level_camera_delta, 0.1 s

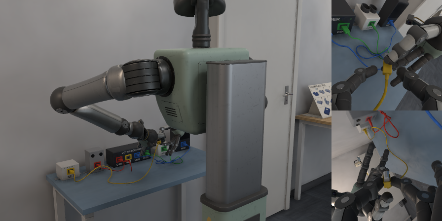R -30 483 1633, -76 46 -45, 53 85 -3, 7, tips 0 -13 144, 23 78 145, 0 12 146, -23 78 145. L -45 484 1608, 40 48 78, 86 -49 -14, 31, tips 0 25 144, 23 -103 129, 0 -23 146, -23 -103 129. Base. Camera 1423, 0 20 98, 100 1 0

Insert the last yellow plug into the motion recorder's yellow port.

R500500500500500500493t500515493i500500500m500477489r500500500 L501501501500500500492t500495500i500500500m500505500r500501501 B500500500
